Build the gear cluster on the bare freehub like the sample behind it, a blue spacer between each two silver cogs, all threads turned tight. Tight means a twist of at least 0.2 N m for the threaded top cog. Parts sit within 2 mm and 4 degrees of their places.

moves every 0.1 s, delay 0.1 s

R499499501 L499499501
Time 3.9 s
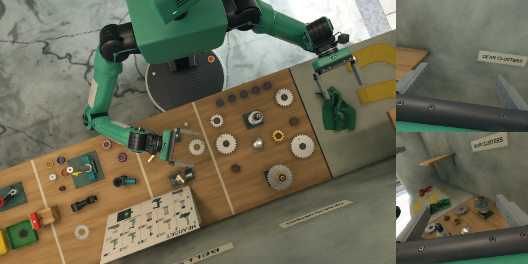C586 R497772253599507486485513402110e380831289 L617735300540507409408507460110e625814378

B496503504
B486509514
B473517528
B461523540
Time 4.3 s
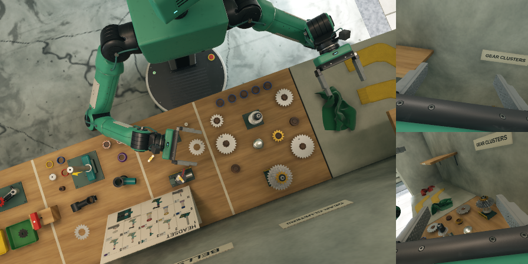C586 R501772256599507488488514402110e382831290 L620735307543507410410508458110e626814383

B453527547
B451529550
B454528548
B460524542
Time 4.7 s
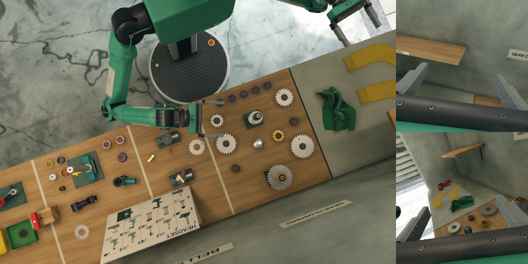C586 R525771286600507502501513401110e401831300 L636734353555506417416507446110e630814424

B470518531
B483510518
hold
hold
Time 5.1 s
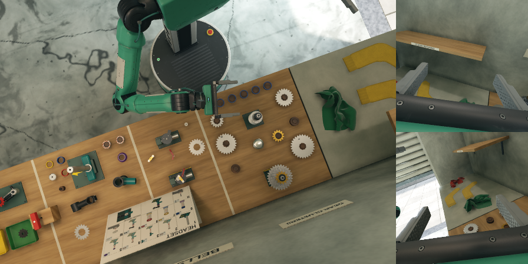C586 R536771303599507510509513401110e413831308 L641735378561507421421507439110e630813454

hold
hold
hold
hold
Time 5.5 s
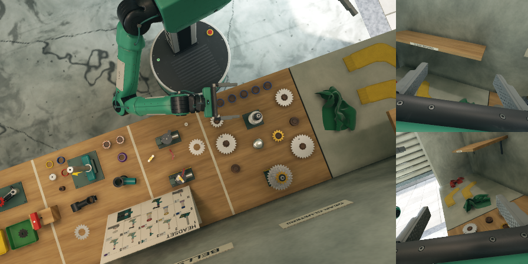C586 R535772301599507510509513401110e413831308 L641735376561507421421507439110e630814454

hold
hold
hold
hold
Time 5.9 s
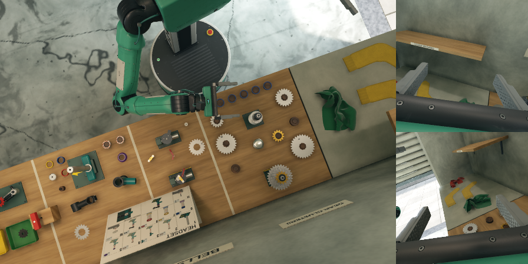C586 R535772301599507510509513401110e413831308 L641735377561507421421507439110e630814454

R497510504500500500460 L498507494500500500465
R494524506500500501460 L497517484500500501500
R492538507499500505460 L496527474500501507500
R491548509497500510466 L495534467499502513500
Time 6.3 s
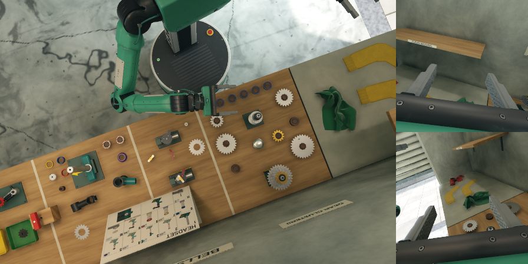C586 R534779303599509510509513401078e410833311 L641740372561508421421506439075e628816453

R490554510496501513500 L495538464499502516500
R489556511496501514500 L495540463499503517500
R489556511497500514500 L495540464499503518500
R489556511497500514500 L494540463499503519500
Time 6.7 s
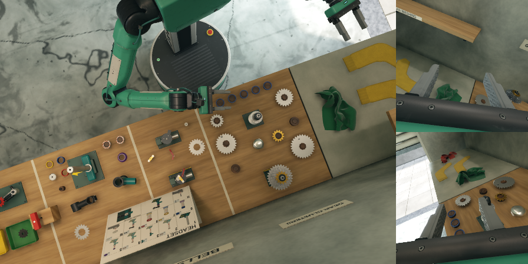C586 R530802307596527508506509401055e400835318 L639757356554521419420485443075e623824446

R488556511497500514500 L494540463499503518500
R488556511496501514500 L494540463499503518500
R488555511496501514500 L494540464499502518500
R489554511497500514500 L494539464499502518500
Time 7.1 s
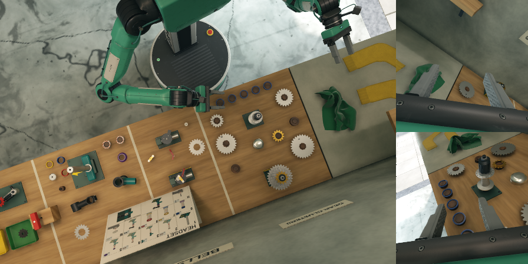C586 R526826311588546505503504400055e392835324 L638774340543533416425462446075e616833436

R491552509497500513500 L494539463499503518500
R494549507497501512500 L494539463499503518500
R499536505498500507500 L494539464499503518500
R502524503499500503500 L494538464499503518500e476513477
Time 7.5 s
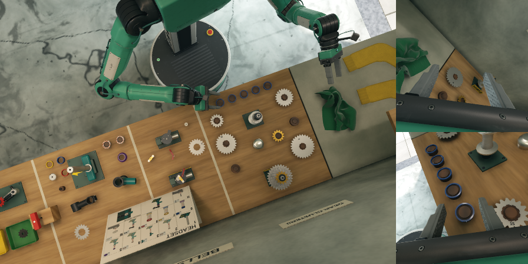C586 R523848314579562502502501400055e390837329 L636791324530542414436442450075e606841427

R502511501 L494538464499503518500
L493538464499502518500
L494537464499502518500
L494537464498503518500
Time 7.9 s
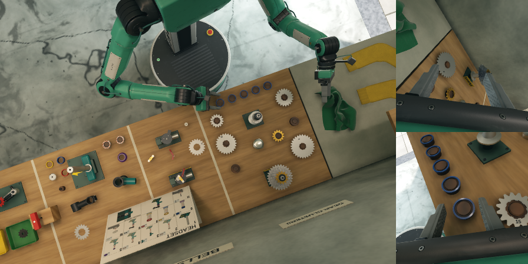C586 R524853314578563502502500400055e391839331 L633808307514546413452426453075e597845418

L494537464498503518500
L494538464499502518500
L494537464499502517500
L494536465499503517500
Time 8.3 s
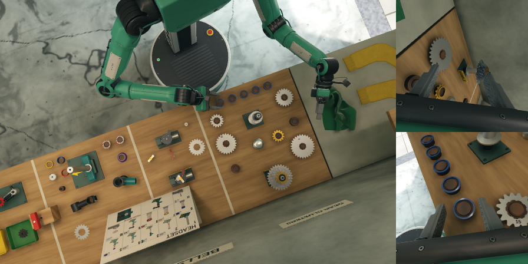C586 R524853314578563502502500400055e391839331 L631825291498546411472415456075e590847409

L494536468499503517500e489495475
L495533473499502515500e490495477
L496527482500501509500e493497485
L498518491500500503500
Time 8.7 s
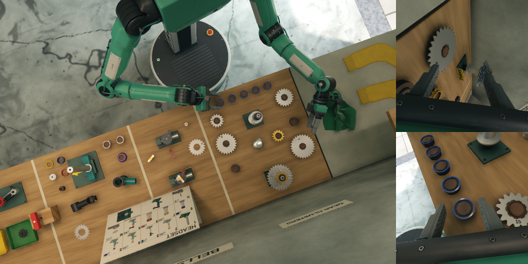C586 R524853314578562502502500400055e391839331 L629840278484542411491409458075e586845399

L499509498
L500502501
hold
hold
hold
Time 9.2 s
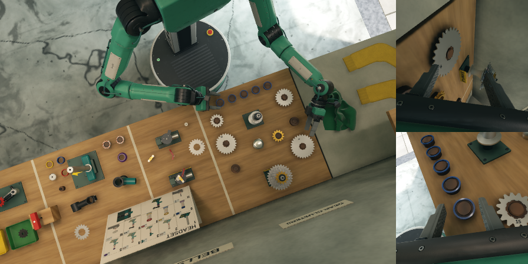C586 R524853314578562502502500400055e391839331 L629844276484542411492409458075e585845397

hold
R500498502 L500498502
hold
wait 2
L500506498
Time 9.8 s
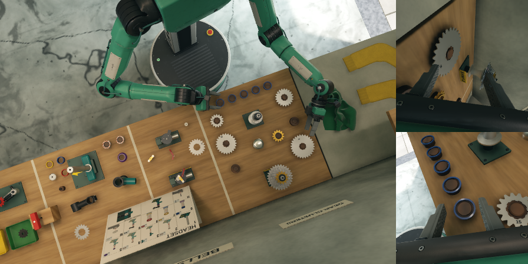C586 R524852315578562502502500400055e391839331 L629844276484542411492409458075e585845398

L500514496
L499518494
L500517493
L499511491
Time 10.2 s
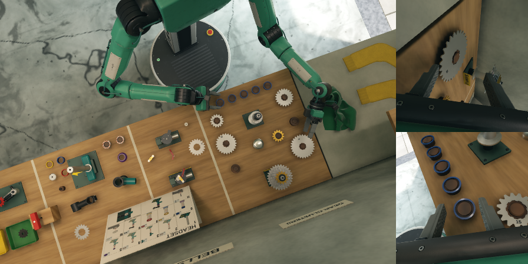C586 R524852314578562502502500400055e391839331 L629850274484542411492409458075e584845397

L498504490
L497500490
L498500491
L499499494
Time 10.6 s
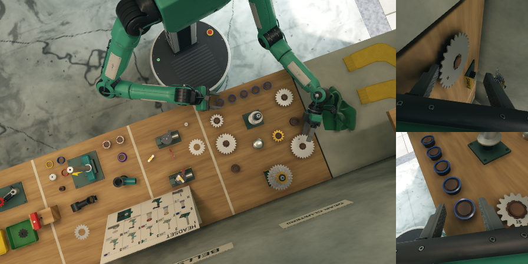C586 R524852314578562502502500400055e391839331 L629853270484542411492409458075e584843394

hold
hold
L499498502500500500460
L499499502500500500460
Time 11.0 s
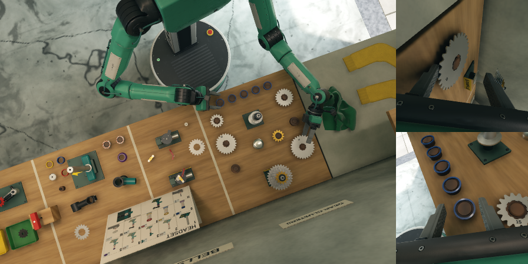C586 R524852314578562502502500400055e391839331 L628853268484543411492409458073e584842392

L500499501500500500460
L500499500500500500460
hold
hold
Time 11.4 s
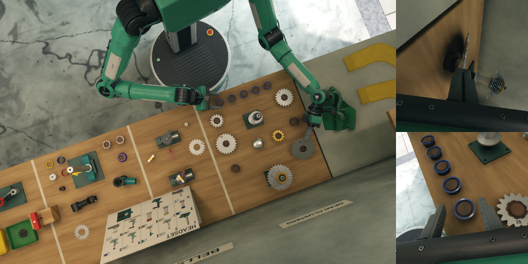C586 R524852314578562502502500400055e391839331 L628852268484542411492409458002e584842392

L499498502
L499487502
L497474503500501501500
L488465508496506502500e501498499
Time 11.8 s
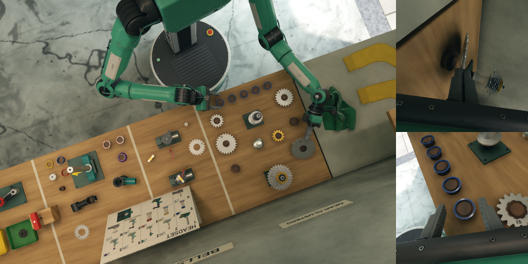C586 R524852314578562502502500400055e391839331 L628849269484543411492410458002e584842393

L477466514493512504500e498502503
L468471519492515505500e497505506
L465474521491517506500e496506508
L463476523491517506500e494506507
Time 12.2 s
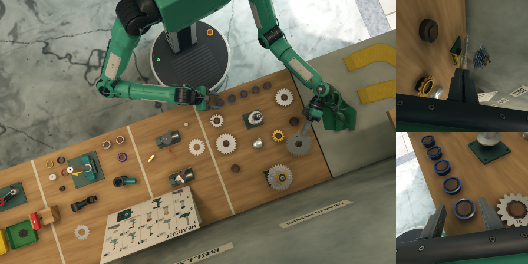C586 R524852314578562502502500400055e391839331 L618836274466534412491406467002e584843394

L463477523491517506500e493506506
L463478524491517506500e493506505
L463479524491517506500e492506504
L464482524492516505500e491506503
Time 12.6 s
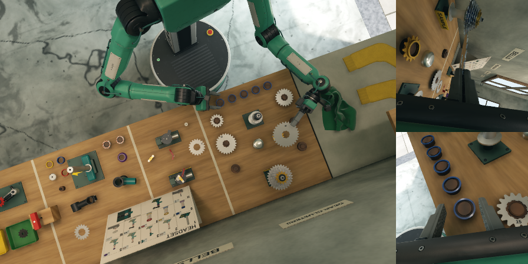C586 R524852314578562502502500400055e391839331 L602827284443519420492402482002e581846398

L465487523492515505500
L467491522492514505500
L468495522493514505500
L468498523494513504500
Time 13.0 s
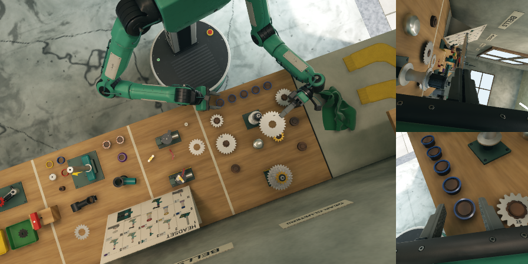C586 R524852314578562502502500400055e391839331 L587823293426507433496400494002e577849400

L470499522495511504500e484507506
L478505516496506503500
L487509509
L495507504
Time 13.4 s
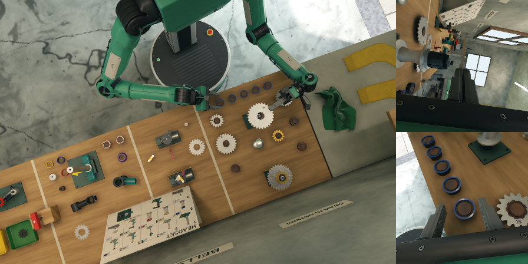C586 R524852314578562502502500400055e391839331 L577824301418500442500400500002e571853403

hold
hold
hold
L500504502500501500500
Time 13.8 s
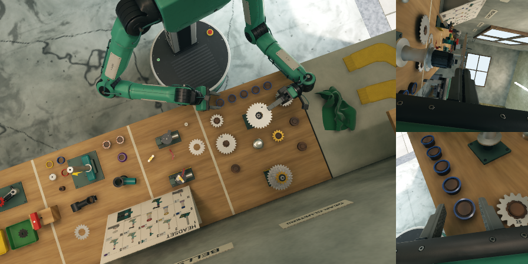C586 R524852314578562502502500400055e391839331 L576826301418500442500400500002e569854405

L500509502500502500500
L501511502
L501510501
L500510501
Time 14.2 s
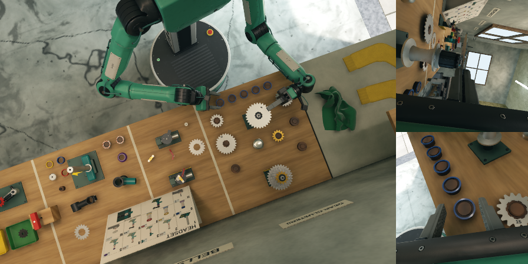C586 R524852314578562502502500400055e391839331 L576830301417500444500400500002e570854405

L499511501
L499513501
L500515501e497501499
L500515501
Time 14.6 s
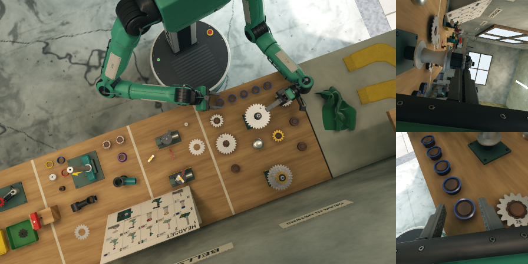C586 R524852314578562502502500400055e391839331 L576835301417500444500400500002e570854406

L500513501
L500507501
hold
hold
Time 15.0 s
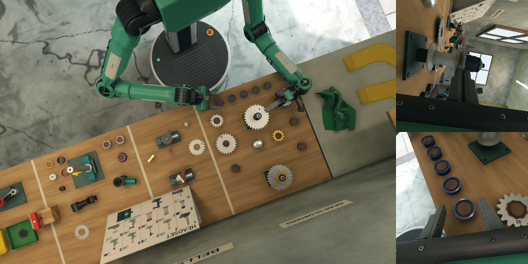C586 R524852314578562502502500400055e391839331 L576840301417500444500400500002e569855407

hold
R506506500 L499499501500500500519
R511512500
R509514501 L500499501
R504512500 L502499502
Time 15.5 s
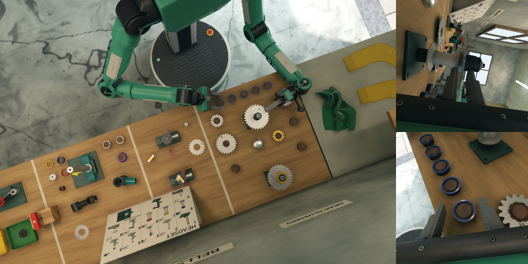C586 R526855314578562502502500400055e394841331 L576840301417500444500400500021e568855407

R501507501 L509499507
R500502501500500500460 L516499512500500499500
R500499501500500500460 L516500512499500496500
R500499501500500500460 L512501509498499492500
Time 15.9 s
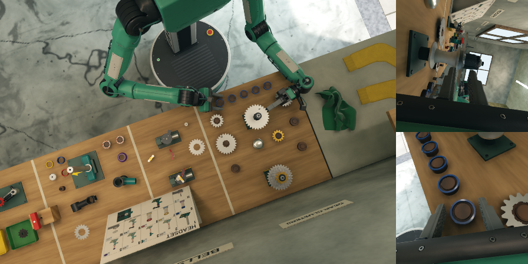C586 R527859314578562502502500400051e394842332 L580840303418501443499400500021e571855408

R499499501500500500490 L508501506498499490500
R499499501500500500490 L506501505498499489500e506499503
R499499501500500500490 L506500504498498489500
R500497501 L507501504498498489500
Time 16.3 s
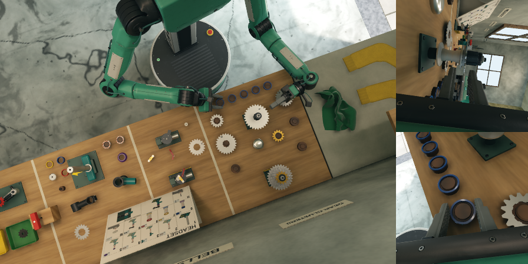C586 R527859314578562502502500400042e394842332 L584841306419510442486401502021e574854411

R500488501 L508500505497498488500
R502476500 L509500506497498486500
R510467496 L510500506497498484500
R519462491500499500500 L511500506497498483500
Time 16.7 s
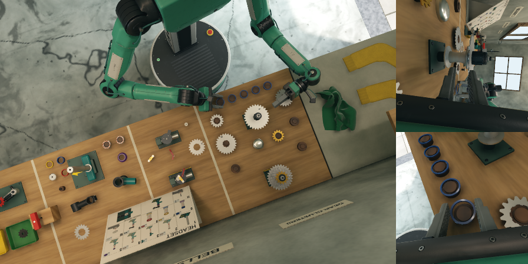C586 R527854314578562502502500400042e395841331 L587841308424523439468405505021e578854414

R528463486 L512500507497498482500
R534466484500499500500 L512500507496498482500e507499510
R536467484 L511500507496497482500
R535467484 L511500508496497482500
